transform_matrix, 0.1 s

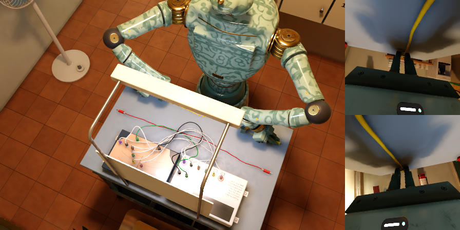R 360 -358 16, 1 -75 -67, 100 1 0, 12. L 354 367 16, -1 75 -66, -100 -1 1, 12. Base. Camera 989 226 1429, -36 -22 -91, -43 90 -5
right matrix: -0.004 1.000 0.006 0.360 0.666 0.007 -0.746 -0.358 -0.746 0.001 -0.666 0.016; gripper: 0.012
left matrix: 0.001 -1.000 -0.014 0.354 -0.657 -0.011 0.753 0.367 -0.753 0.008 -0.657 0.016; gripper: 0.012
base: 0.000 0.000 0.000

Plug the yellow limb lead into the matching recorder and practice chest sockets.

right matrix: -0.004 1.000 0.006 0.362 0.667 0.007 -0.745 -0.357 -0.745 0.001 -0.667 0.029; gripper: 0.000
left matrix: 0.000 -1.000 -0.016 0.357 -0.660 -0.012 0.751 0.364 -0.751 0.010 -0.660 0.036; gripper: 0.000
